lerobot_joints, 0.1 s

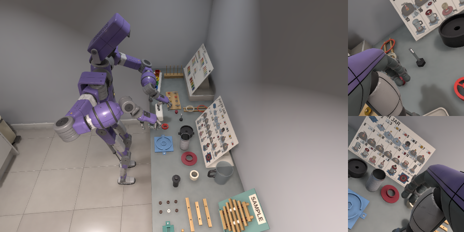R joints 92 112 -69 134 -93 66 -154, 292 -391 1193, 0 0 -100, 100 0 0, 56, tips 15 11 124, 24 82 125, 6 82 126, -10 40 66. L joints 65 22 -86 113 23 -95 90, 395 -11 964, 0 1 -100, -100 -7 0, 59, tips 15 -10 125, 24 -83 125, 6 -84 126, -10 -40 66. Torso joints 539. Base. Camera 310 -1147 2070, 10 69 -72, 99 -10 4
{"right_j1.pos": 92.1, "right_j2.pos": 111.5, "right_j3.pos": -69.1, "right_j4.pos": 133.6, "right_j5.pos": -92.6, "right_j6.pos": 66.2, "right_j7.pos": -154.4, "right_grip.pos": 58, "right_thumb_x.pos": 14.9, "right_thumb_y.pos": 11.0, "right_thumb_z.pos": 124.4, "right_index_x.pos": 24.1, "right_index_y.pos": 81.5, "right_index_z.pos": 125.4, "right_middle_x.pos": 5.9, "right_middle_y.pos": 82.0, "right_middle_z.pos": 125.8, "right_ring_x.pos": -10.1, "right_ring_y.pos": 40.1, "right_ring_z.pos": 65.8, "left_j1.pos": 65.4, "left_j2.pos": 22.2, "left_j3.pos": -86.0, "left_j4.pos": 113.3, "left_j5.pos": 22.5, "left_j6.pos": -94.9, "left_j7.pos": 89.8, "left_grip.pos": 62, "left_thumb_x.pos": 15.3, "left_thumb_y.pos": -9.7, "left_thumb_z.pos": 124.6, "left_index_x.pos": 24.1, "left_index_y.pos": -83.3, "left_index_z.pos": 125.1, "left_middle_x.pos": 6.0, "left_middle_y.pos": -84.1, "left_middle_z.pos": 125.6, "left_ring_x.pos": -10.3, "left_ring_y.pos": -40.5, "left_ring_z.pos": 66.2, "t1.pos": 539.5, "forward.pos": 0.0, "left.pos": 0.0, "turn_left.pos": 0.0}

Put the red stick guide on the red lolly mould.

{"right_j1.pos": 92.1, "right_j2.pos": 111.6, "right_j3.pos": -69.1, "right_j4.pos": 133.6, "right_j5.pos": -92.5, "right_j6.pos": 66.1, "right_j7.pos": -154.4, "right_grip.pos": 58, "right_thumb_x.pos": 14.9, "right_thumb_y.pos": 10.6, "right_thumb_z.pos": 124.4, "right_index_x.pos": 24.1, "right_index_y.pos": 81.7, "right_index_z.pos": 125.4, "right_middle_x.pos": 5.9, "right_middle_y.pos": 82.2, "right_middle_z.pos": 125.9, "right_ring_x.pos": -10.1, "right_ring_y.pos": 40.4, "right_ring_z.pos": 65.4, "left_j1.pos": 64.8, "left_j2.pos": 12.2, "left_j3.pos": -87.4, "left_j4.pos": 103.9, "left_j5.pos": 20.9, "left_j6.pos": -94.9, "left_j7.pos": 91.1, "left_grip.pos": 62, "left_thumb_x.pos": 15.4, "left_thumb_y.pos": -9.7, "left_thumb_z.pos": 124.6, "left_index_x.pos": 24.1, "left_index_y.pos": -83.5, "left_index_z.pos": 125.1, "left_middle_x.pos": 6.0, "left_middle_y.pos": -84.3, "left_middle_z.pos": 125.6, "left_ring_x.pos": -10.3, "left_ring_y.pos": -40.5, "left_ring_z.pos": 65.9, "t1.pos": 539.0, "forward.pos": 0.0, "left.pos": -0.2, "turn_left.pos": 0.0}
